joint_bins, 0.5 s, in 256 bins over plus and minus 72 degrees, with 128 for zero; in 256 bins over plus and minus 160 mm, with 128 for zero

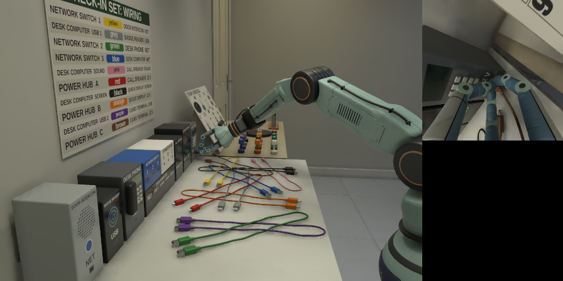R joints 50 52 61 -95 -47 -104, 612 -491 39, 85 2 -52, -52 0 -85, 0, tips 0 0 141, 11 4 146, -11 4 146. Torso joints 115. Base. Camera 317 822 381, 18 -96 -22, -98 -18 -1

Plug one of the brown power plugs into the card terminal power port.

129 126 132 130 127 125 25 128 128 128 128 128 128 128 128 128 128 128 128 128
